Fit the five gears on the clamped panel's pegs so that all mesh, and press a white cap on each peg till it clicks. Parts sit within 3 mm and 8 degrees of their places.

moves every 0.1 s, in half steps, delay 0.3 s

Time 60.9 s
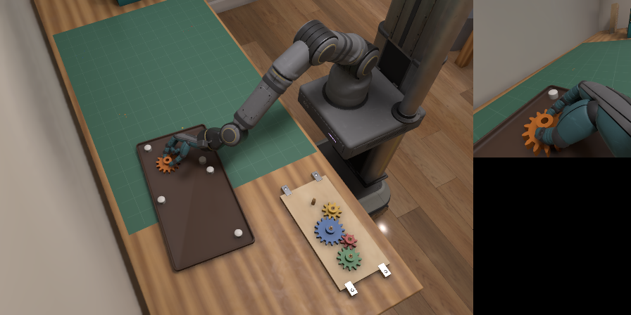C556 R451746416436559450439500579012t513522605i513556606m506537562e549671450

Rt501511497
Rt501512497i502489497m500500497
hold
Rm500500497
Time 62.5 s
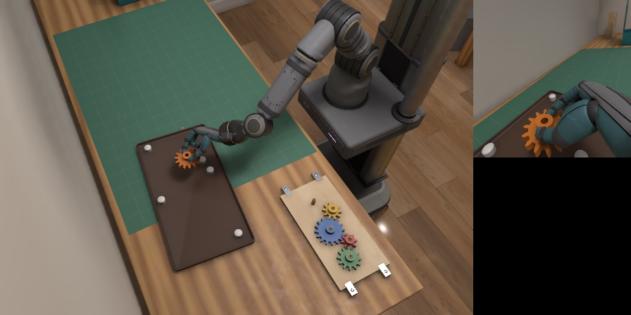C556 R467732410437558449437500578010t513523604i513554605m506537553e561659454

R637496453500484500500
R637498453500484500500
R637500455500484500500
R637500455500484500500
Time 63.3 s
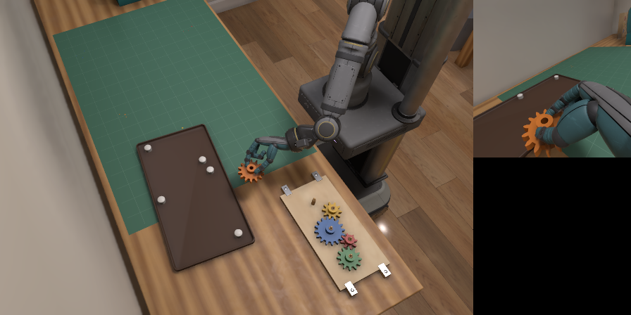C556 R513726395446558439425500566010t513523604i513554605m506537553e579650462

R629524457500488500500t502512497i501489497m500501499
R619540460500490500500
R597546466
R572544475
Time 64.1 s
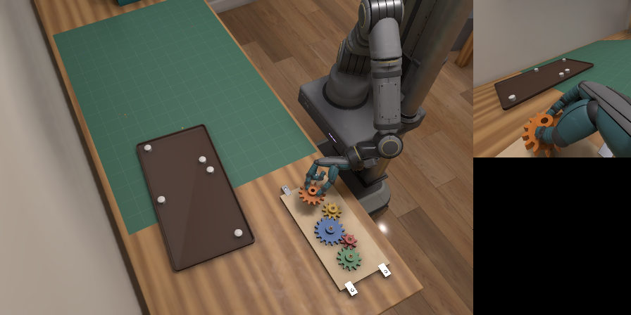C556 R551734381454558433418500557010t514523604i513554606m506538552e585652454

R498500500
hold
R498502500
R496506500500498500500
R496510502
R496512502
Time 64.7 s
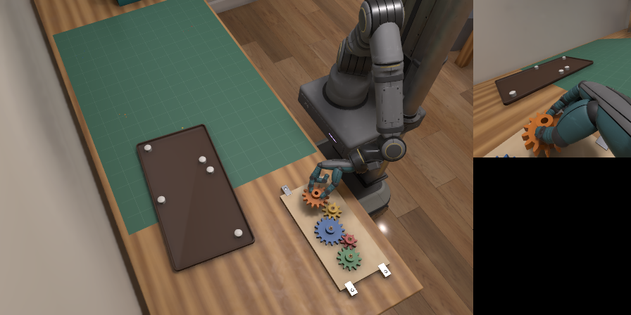C556 R552735381454558433418500557010t514523604i513554606m506538552e585653451

R496514502500498500500
R498514502
R498516502
R498516502
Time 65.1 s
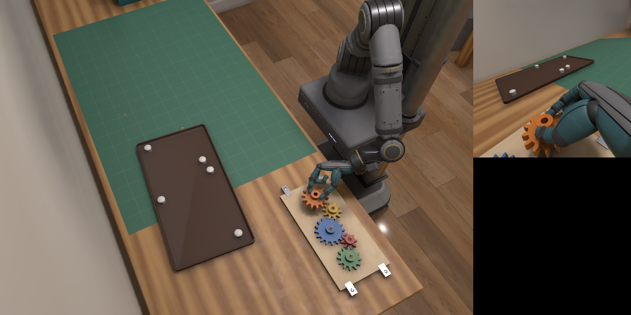C556 R552737381455558433417500556010t514523604i513554606m506538552e585654451

R498514500
R498514500
R498514500
R498516502
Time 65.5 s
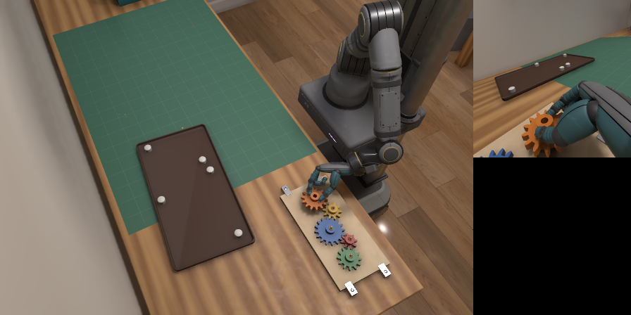C556 R552740381455558432417500555010t514523604i513554606m506538552e584655449

R498514502
R498514502
R498514502e506506490
R498514502
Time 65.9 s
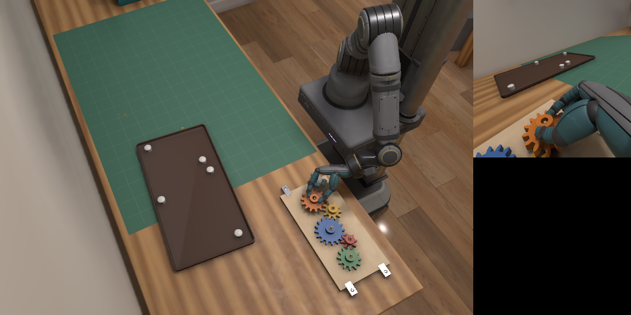C556 R552742381455558432417500555010t514523604i513554606m506538552e584656447

R498510502
Rt500511497
R498502500
hold
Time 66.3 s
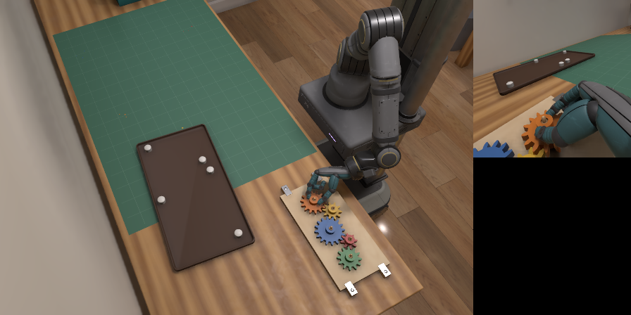C556 R552744381455558432417500555010t514523605i513554606m506538552e584657445

hold
Rt500509498i501491498
Rt500503499i501497499
Rt500499500i500501500
Rt500499500i500501500
Rt500498500i500502500
Rt500498500i500502500
Rt500496500i500505500m500500501
Rt500497500i500506500m500499505
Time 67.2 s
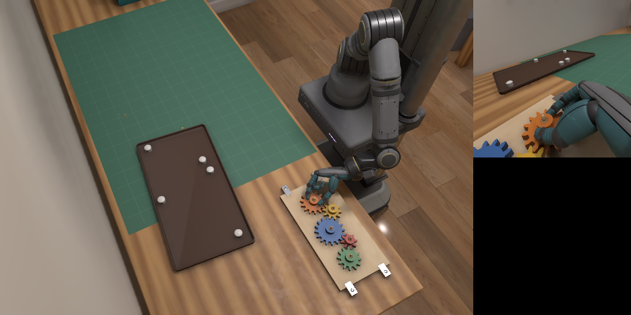C556 R552745381455558432417500555014t514521605i513556606m506538552e585657445

Rt500499500m500499507
Rm500499506
R498496502t500499500m499500505
R496480500t499499500i500499500
R492460498m500500502
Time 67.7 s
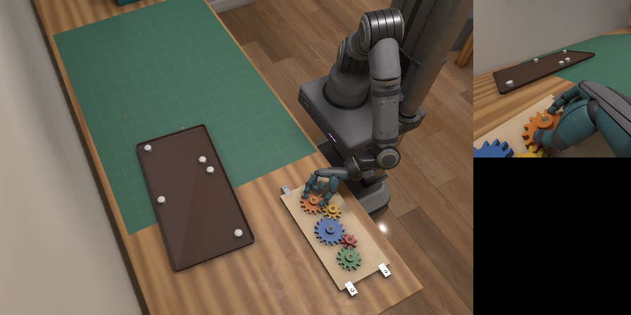C556 R552745381455558432417500555019t513518605i513561606m506537556e585657445

R470438493
R446428485500502500500m500500501
R414438478500506500500
R393456470500510500500
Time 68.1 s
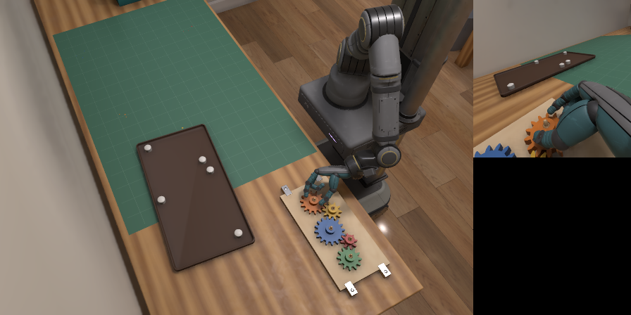C556 R552742381455558432417500555019t513517605i513561606m505537561e585656446

R379480468500512500500
R375498466498514500500
R377516464498512500500
R381530460498510500500
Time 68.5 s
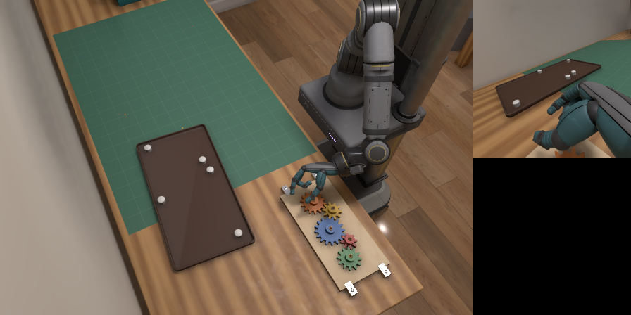C556 R539733377453559434419500558019t513517605i513561606m505537562e583654451

R389544458
R399552458
R417550466
R437542471
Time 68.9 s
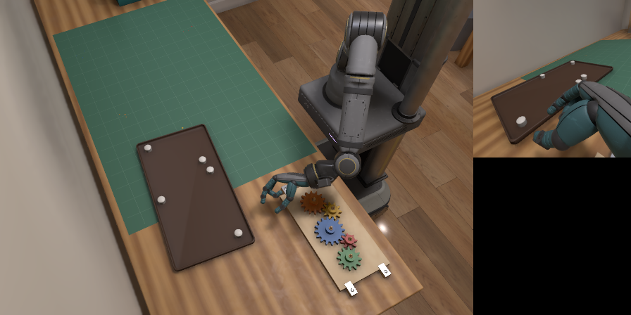C556 R519735371449558437423500563019t513517605i513561606m505537562e576659445

R462526483
R480514492
hold
hold
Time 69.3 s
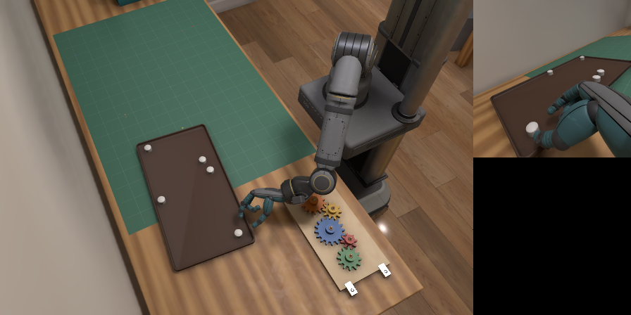C556 R507742365448558438423500564019t513517605i513561606m505537562e569667437

hold
R492506490500502502500
R484514480
R478522476
R480526478
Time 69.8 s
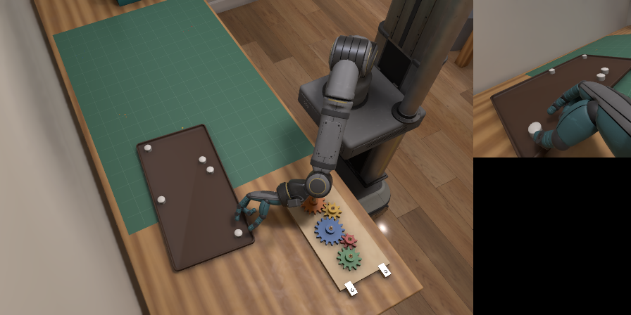C556 R505744364448558437423500564019t513517605i513561606m505537562e568669436

R486522486
R492516494
hold
hold
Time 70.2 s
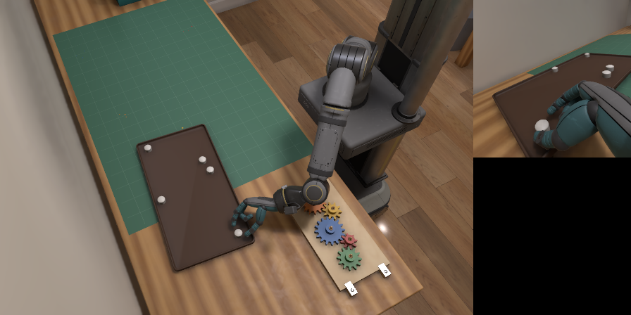C556 R503746361447558438424500565019t513517605i513561606m505537562e567674433

hold
Rt500503500i500496500
Rt500505500i500494500
Rt500505500i500494500
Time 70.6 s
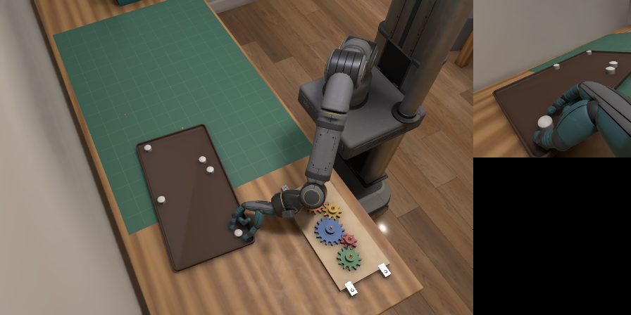C556 R501749360447558438424500565019t513517605i513561606m505537562e566676432

Rt500505500i500494500
Rt500505500i500494500
Ri500493500
Rt500502499i500496498
Rt500507498i501492497m500500498
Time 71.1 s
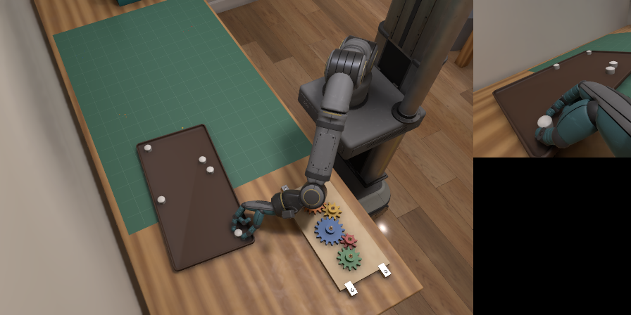C556 R501749360447558438424500565012t513522605i513555606m505537562e566676432

Rt501509497i502492497m500500497
Rt501510498i501492498
Rm500500497
hold
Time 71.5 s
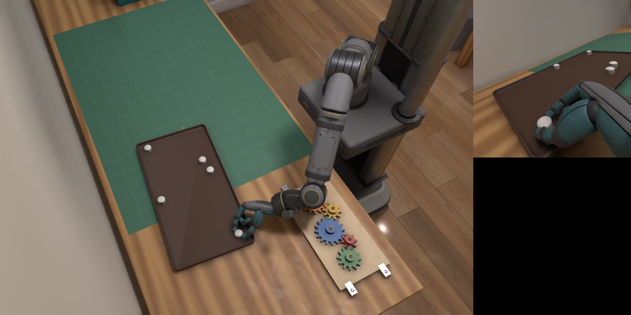C556 R501749360447558438424500565009t513522605i513552606m505537562e566676432

Rm500500497
hold
hold
R514482498m500500498
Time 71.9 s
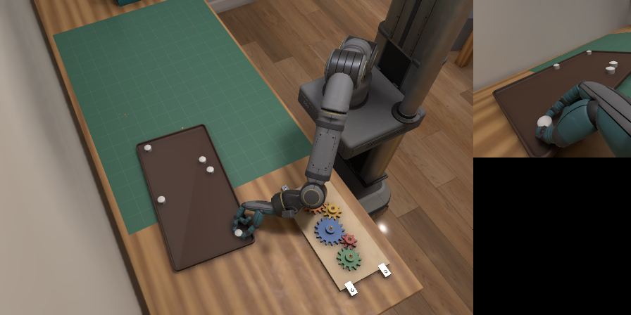C556 R501749360447558438424500565008t513524605i513552606m505537557e566676432

R532462491
R560436485500498500500
R580422478500494500500m500500498
R600422476500490500500
R613430472500484500500
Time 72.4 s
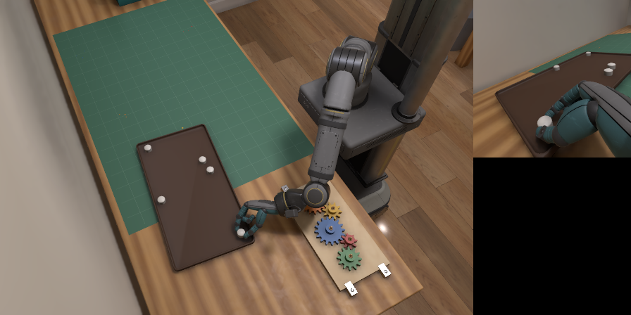C556 R504746359447558438424500565008t513524605i513552606m505537555e567675432

R623446470500480500500
R629460467500474500500
R631476467500470500500
R633488465500468498500
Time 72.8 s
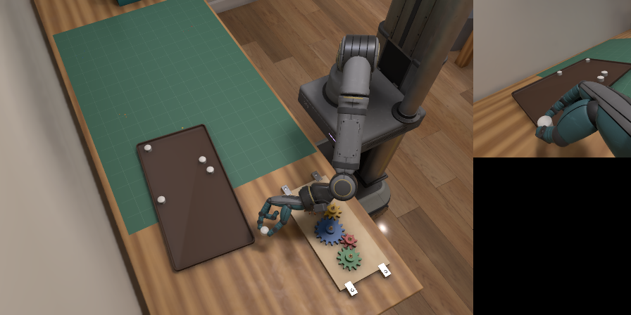C556 R520734355451558435420500560008t513524605i513552606m505537553e573668436

R633496465500468500500
R633504465500468500500
R627518468500472500500
R619532470500478498500
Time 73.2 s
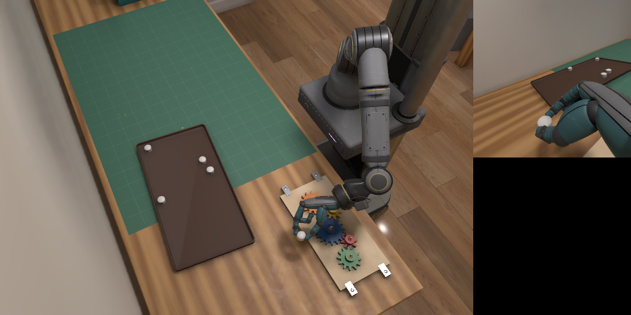C556 R542730349462558428411500546008t513524605i513552606m505537553e579663438

R598540474
R572540483
R542528491500498500500
hold
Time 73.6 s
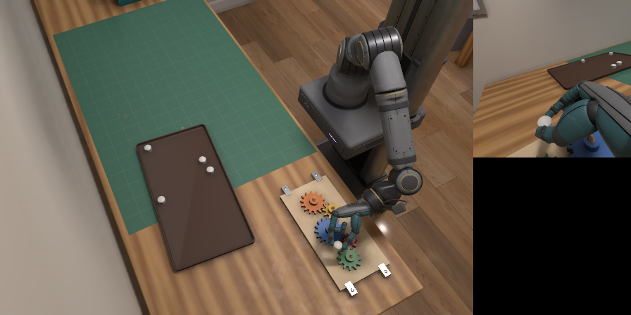C556 R560732344472558423406499534008t513524605i513552606m505537553e584664436

hold
hold
R498498500
hold
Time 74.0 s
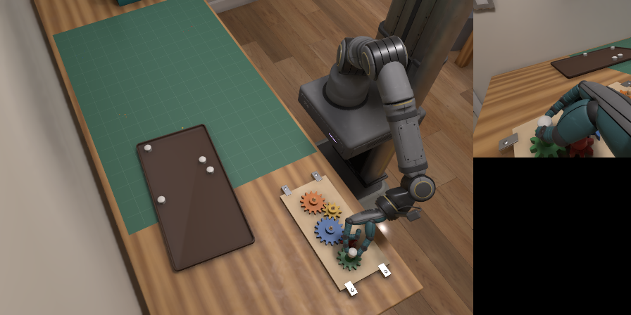C556 R570738342474558423405500532008t513524605i513552606m505537553e587668433

R498500500
R496502500
R496506498
R496510500
R498512500
R498514502
R498514502
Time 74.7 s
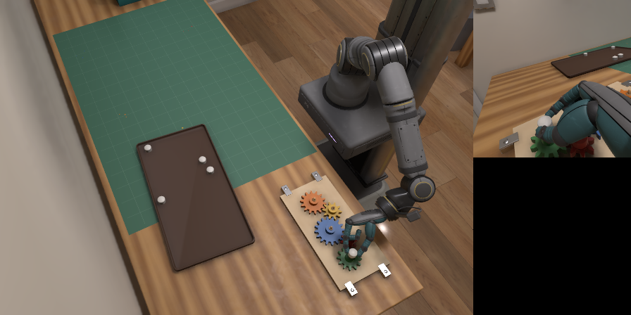C556 R570738342474558423405500531008t513524605i513552606m505537553e587668432

hold
hold
hold
Rt500509497m500501499
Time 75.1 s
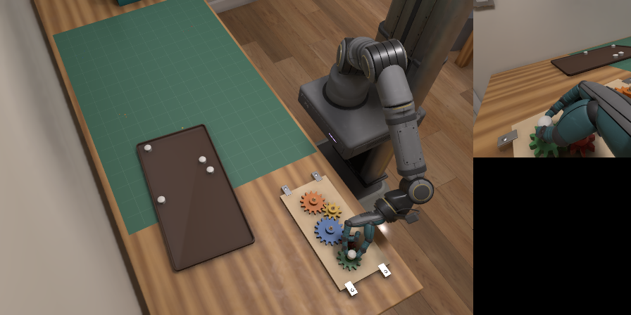C556 R570740342474558423405500531008t513524605i513552606m505537553e587669431

hold
hold
hold
R496500500
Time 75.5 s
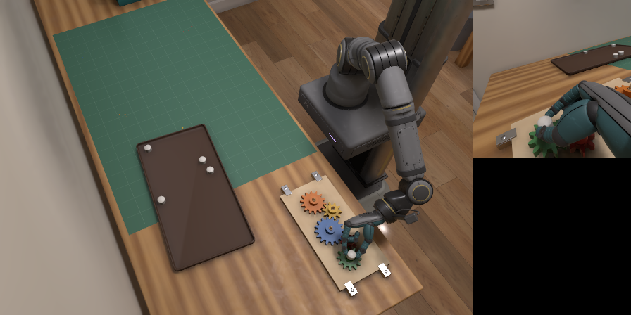C556 R570741342474558423405500531008t513524605i513552606m505537553e587670431

hold
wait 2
Rt500506499i501494498
Rt500502500i500498500
Rt500499500i500501500
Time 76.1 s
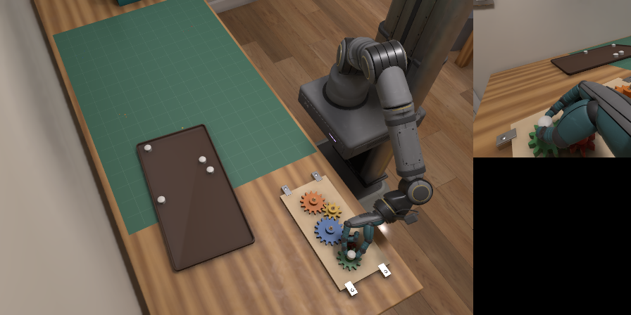C556 R569741342474558423405500531009t513524604i513552606m505538552e587670431

Rt500499500i500502500
Rt500499500i500502500
Rt500498500i500503500
Rt500495500i500507500m500500502
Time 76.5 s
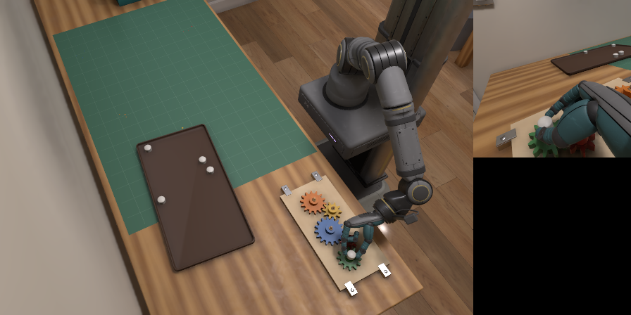C556 R569741342474558423405500531010t512522605i513552606m505538552e587670431

Rt500495500m500499504
Rt500497500m500500505
Rt500501500m500500505
R498492502t500501500i500501500m500500505
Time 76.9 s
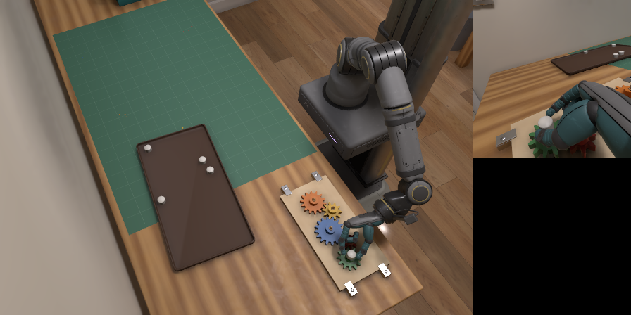C556 R569741342474558423405500531016t512519605i513558606m505538553e587670431

R494472506m500499504
R484454514500502500500m500499503
R461444537500510500500t500499500
R435450561500518498500m500500501
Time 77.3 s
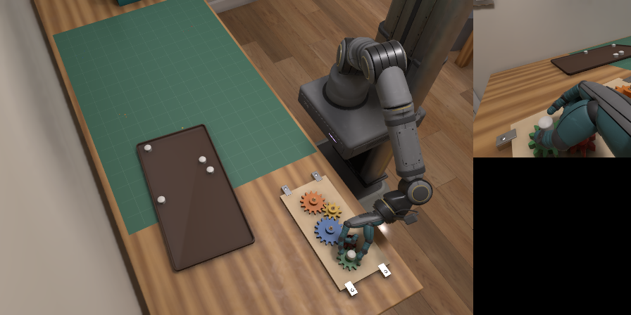C556 R569741342474558423405500531019t512518605i513561606m505537559e587670431

R412468582502530498500
R400484594502538498500
R396494596502542498500
R394498598502544498500
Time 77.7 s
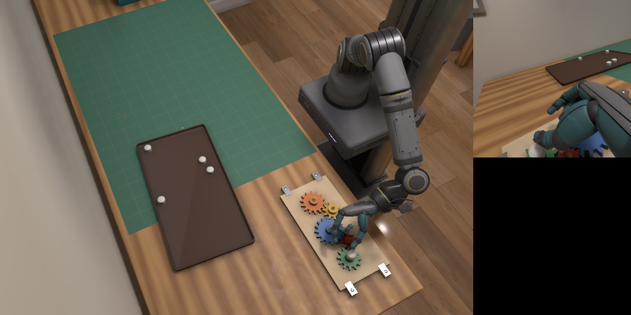C556 R563733348470558424407500536019t512517605i513561606m505536562e585664436

R394498598502544498500e487482526
R394498598504546498500
R394498598502546498500
R394498598502546498500
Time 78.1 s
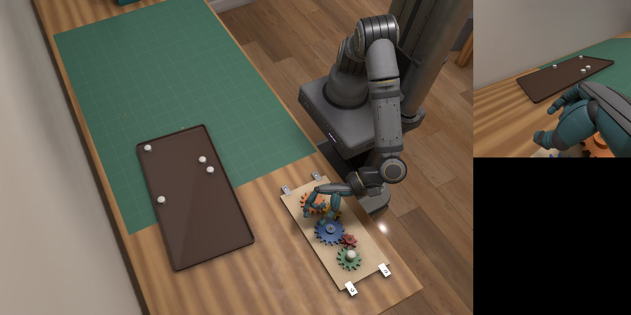C556 R546732363455559433417501556019t512517605i513561606m505536562e582659442

R394500598502544498500
R394500598504544498500
R392502598504544498500
R392506596502542498500
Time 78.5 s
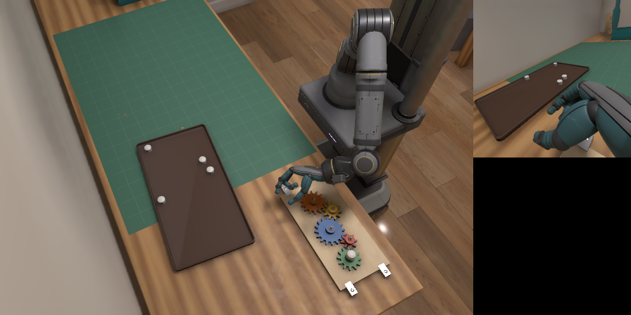C556 R531732377442560445431501573019t512517605i513561606m505536562e579657446

R388516592502538498500
R388528586500530498500
R387542578500522498500
R395552568500514500500
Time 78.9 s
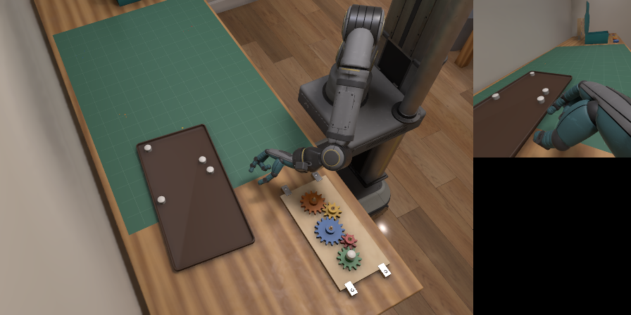C556 R511733394431562463453500588019t512517605i513561606m505536562e575657448

R413550554500508500500
R435544539
R460526523
R480514510
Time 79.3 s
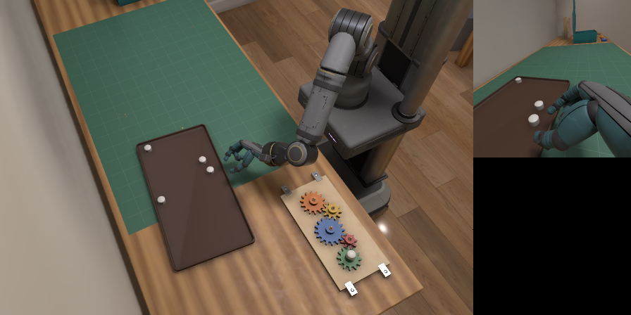C556 R494739407427563472465500594019t512517605i513561606m505536562e568660447

R494504504500500500500
hold
hold
hold
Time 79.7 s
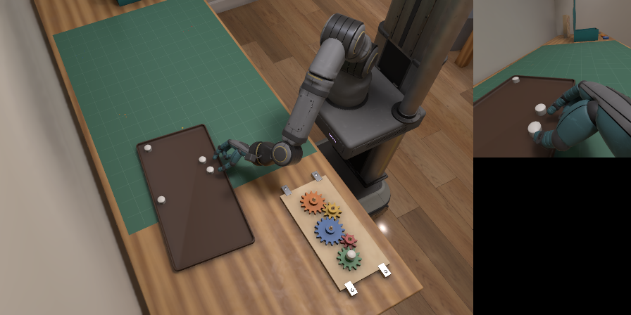C556 R487744410427563473465500594019t512517605i513561606m505536562e564663446

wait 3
R488506496
R476514492
R468522491
R470526491
R480522494
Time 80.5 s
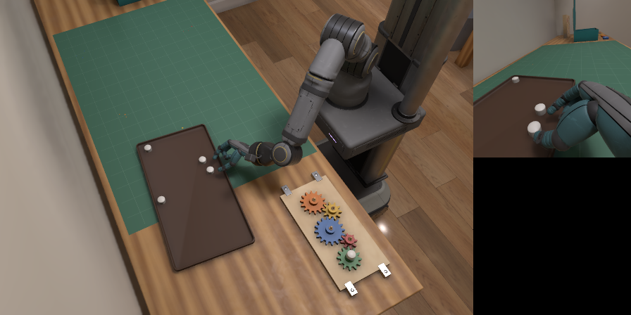C556 R487744410427563473465500594019t512517605i513561606m505536562e564663446

R490516498
R496506500500500500500
hold
hold
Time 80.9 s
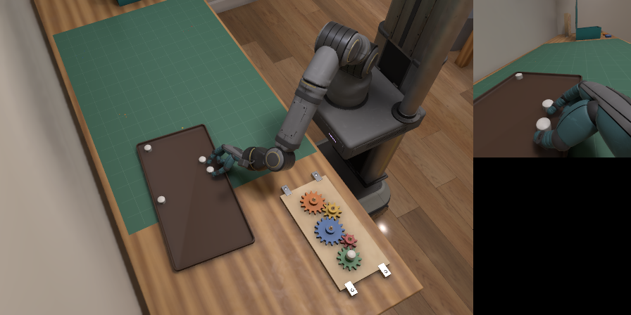C556 R482748409427563473466500594019t512517605i513561606m505536562e560667443

Rt500503500i500496500
Rt500505500i500494500
Rt500505500i500493500
Rt500505500i500493500
Rt500504500i500493500
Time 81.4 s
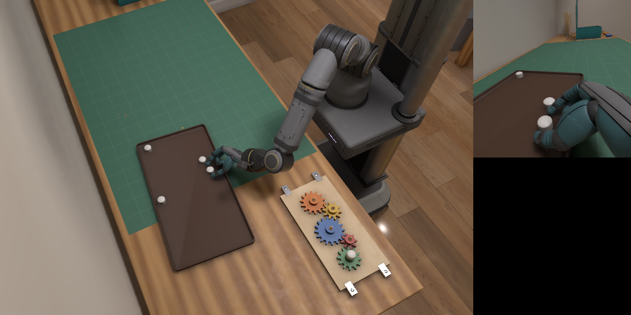C556 R482749408427563473466500594018t512518605i513560606m505536562e560667443

Rt500504500i500493500
Rt501503499i501495498
Rt501507498i502492497m500500498
Rt501509497i502492496m500500497
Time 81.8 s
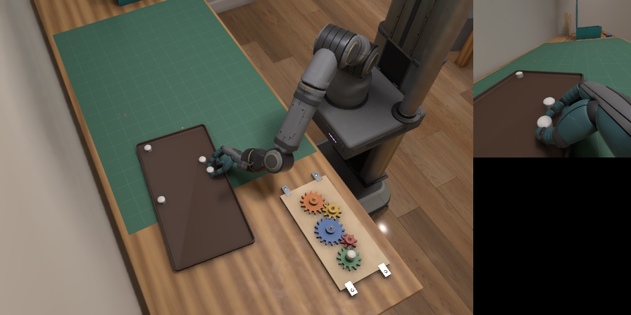C556 R482749408427563473466500594010t512523605i513554606m505536562e560667443

Rt500511497i501491497
Rm500500497
Rt501509498
hold
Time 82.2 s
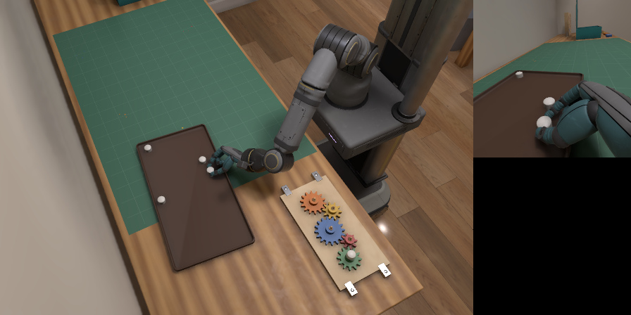C556 R482749408427563473466500594009t513523604i514551605m505537560e560667443

Rm500500497
hold
R506490498
R518472490m500500498
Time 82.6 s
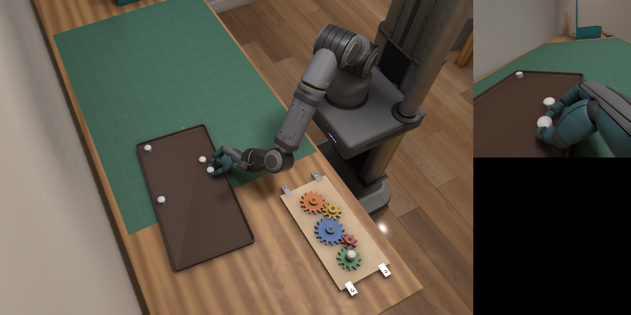C556 R482749408427563473466500594008t512523604i513551605m506537558e560667443

R540450477500498500500
R559428463500496500500
R579420450500490500500m500501498
R593420442500486500500
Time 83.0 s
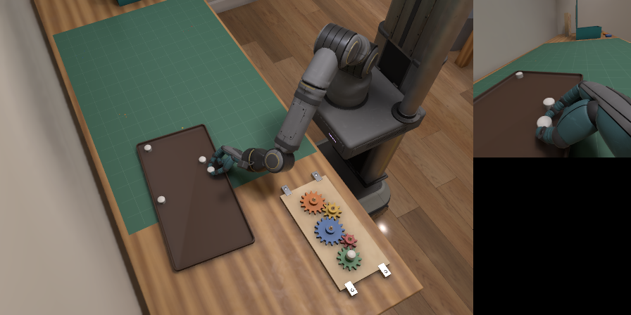C556 R483748408427563473466500594008t513523604i513551605m506537555e561667443

R603434436500480500500
R611448434500474500500
R615466432500468500500
R617478430500464500500
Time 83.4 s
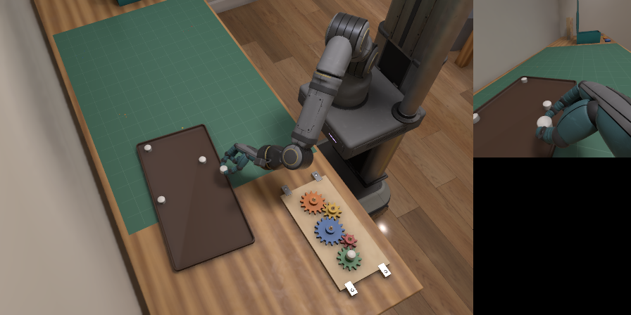C556 R494736401428563470462500592009t513523604i513551605m506538553e567661446

R619490428500460500500
R619496428500458498500
R619498428500458498500
R619498428500458498500
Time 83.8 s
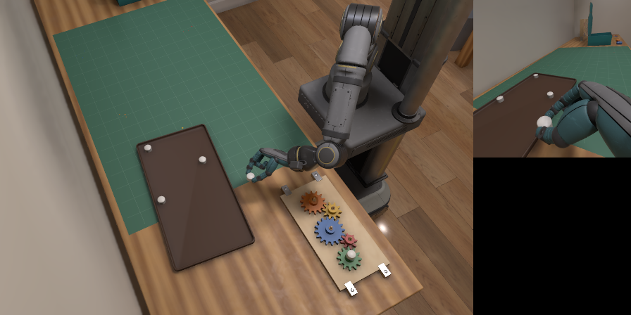C556 R512729390434563459447500585009t513523604i513551605m506538552e575656449

R619500428500458500500
R619500426500458500500
R617502426500458500500
R617504428500460500500
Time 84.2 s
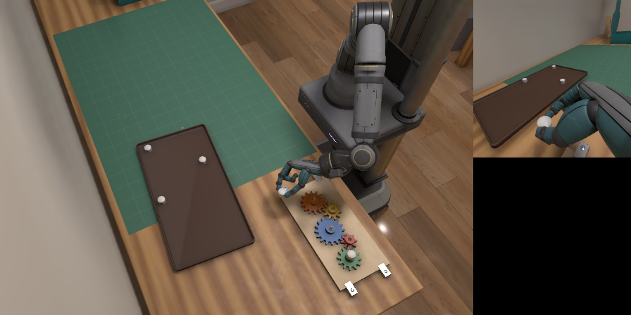C556 R532729378445563445429500571009t513523604i513551605m506538552e580655449

R615516430498464500500
R611532432498472498500
R595544440498480498500e527538447
R573546455
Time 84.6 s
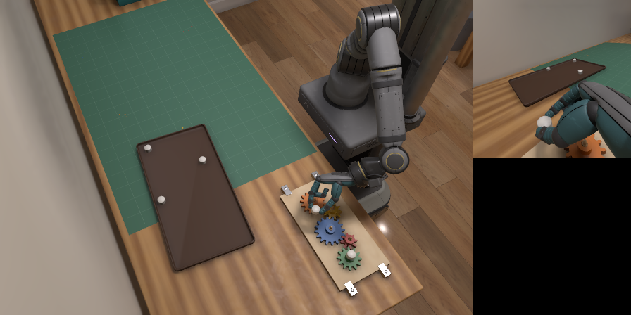C556 R551729365459563435415499553009t513523604i513551605m506538552e583656446

R547536471500494500500
R524522486
hold
R502502500
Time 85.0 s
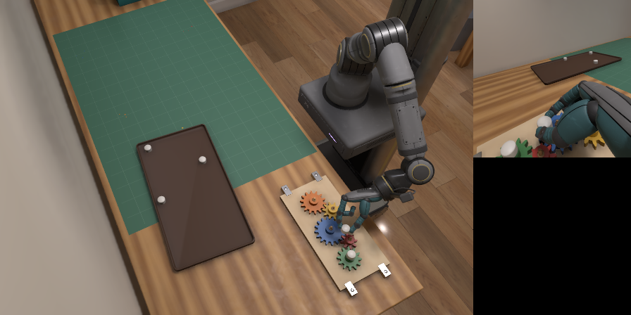C556 R568735355468563429409500542009t513523604i513551605m506538552e587662439

hold
hold
R498500502
R496502500
